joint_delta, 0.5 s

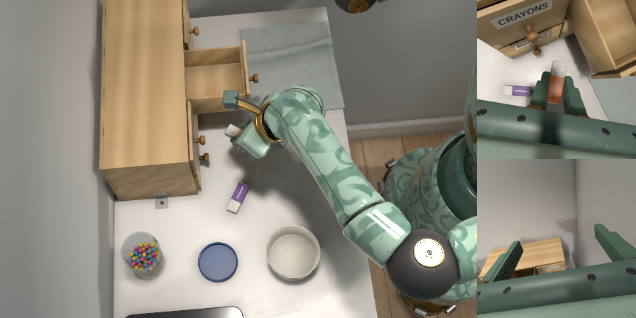R joints 70 1 5 131 56 -146 -129, 553 -284 421, 97 -8 -21, -7 -100 6, 110. L joints 103 21 -96 89 -126 70 17, 614 13 115, 41 -29 -86, -59 -80 -1, 21. Torso joints 258. Camera 617 507 1119, 1 -41 -91, -100 7 -4

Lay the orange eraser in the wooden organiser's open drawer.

R500500501500501500500500 L604333514311503641593494
